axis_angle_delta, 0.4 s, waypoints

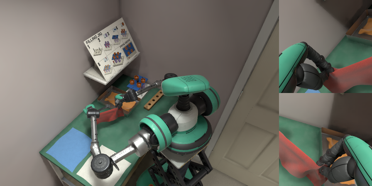R 467 172 171, 8 17 -98, 100 -1 8, 0, tips 13 38 124, 25 47 125, 5 50 126, -10 43 56, -22 42 51. L 508 341 170, 17 -13 -98, -98 11 -19, 0, tips 11 -47 120, 24 -47 125, 5 -60 123, -10 -43 56, -22 -42 51. Base. Camera -395 659 1273, 56 -44 -70, -61 -79 1

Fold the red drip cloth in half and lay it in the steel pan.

right position: -1.8 -0.7 1.0; rotation: 0.04 -0.12 -0.99 12.8; thumb: 0.5 3.0 -1.4; index: -0.6 -1.2 -0.6; middle: -0.1 -1.5 -0.8; ring: 0.0 0.0 0.0; little: 0.0 0.0 0.0
left position: 3.0 -2.5 0.8; rotation: -0.10 -0.46 -0.88 12.2; thumb: 0.6 -1.7 -0.8; index: -0.6 1.4 -0.7; middle: 0.0 0.7 -0.3; ring: 0.0 0.0 0.0; little: 0.1 0.1 0.1
base: 0.0 0.0 0.0
